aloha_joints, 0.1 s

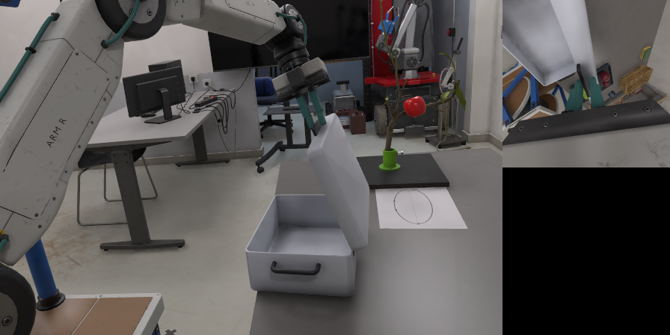R joints -61 38 66 -26 90 -13, 649 513 330, 27 -40 -87, 93 -14 35, 14. Camera 644 -366 537, -16 93 -32, 99 13 -12
[-1.061, 0.665, 1.158, -0.450, 1.564, -0.233, 0.12]

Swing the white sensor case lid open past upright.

[-0.994, 0.719, 1.036, -0.393, 1.625, -0.349, 0.15]
